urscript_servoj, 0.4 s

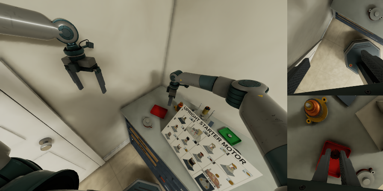R joints 86 14 -104 65 -87 76 -33, 724 -77 1011, -1 0 -100, -99 11 1, 22. L joints -23 127 27 121 120 -73 42, 469 373 1289, 0 0 -100, 0 -100 0, 128. Torso joints 879. Base. Camera 138 20 1609, 72 16 -68, 21 -98 0
servoj([1.5039, 0.2415, -1.8111, 1.1318, -1.5151, 1.3178, -0.5748]) # right
rq_move(212) # right
servoj([-0.4009, 2.2230, 0.4799, 2.1043, 2.0910, -1.2730, 0.7415]) # left
rq_move(0) # left
set_torso([0.879])
set_base([0.000, 0.000, 0.0000])

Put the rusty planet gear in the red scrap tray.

servoj([1.3942, 0.0442, -1.8197, 0.8762, -1.5433, 1.2616, -0.6158]) # right
rq_move(255) # right
servoj([-0.4006, 2.2238, 0.4806, 2.1054, 2.0919, -1.2724, 0.7428]) # left
set_base([0.000, 0.000, 0.0002])
